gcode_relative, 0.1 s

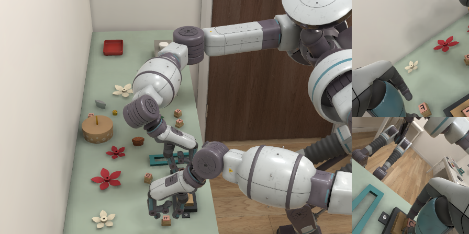R 629 284 851, -3 18 -98, -100 2 4, 6, tips 21 39 153, 24 75 155, 9 55 82. L 689 480 863, 1 0 -100, -100 2 -1, 18, tips 21 -32 153, 23 -85 155, 9 -55 92. Base. Camera 732 1426 1920, -6 -80 -60, -100 7 1

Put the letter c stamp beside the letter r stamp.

T1 G91 G1 X0.0 Y0.0 Z-0.5 A0.0 B0.0 C0.0 S0.0
T1 M100 (thumb) -0.5 -2.4 0.6
T1 M100 (index) -0.4 3.0 1.3
T2 G91 G1 X0.2 Y-4.0 Z-3.4 A0.0 B0.0 C0.2 S17.1
